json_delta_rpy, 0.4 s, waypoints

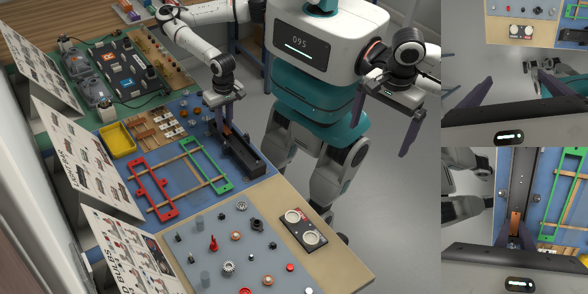R 301 -158 879, 0 0 -100, 98 -21 0, 23. L 241 339 1143, 0 0 -100, 0 -100 0, 128. Base. Camera 1039 650 1908, -46 -52 -72, -73 68 -2

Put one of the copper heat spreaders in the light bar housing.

{"right": {"position": {"x": 0.6, "y": 0.5, "z": -9.7}, "rotation": {"roll": 0.0, "pitch": -0.1, "yaw": 0.0}, "grip": 0.11}, "left": {"position": {"x": -0.1, "y": -0.1, "z": 0.1}}, "base": {"forward": -0.2, "left": 0.0, "turn_left": 0.0}}
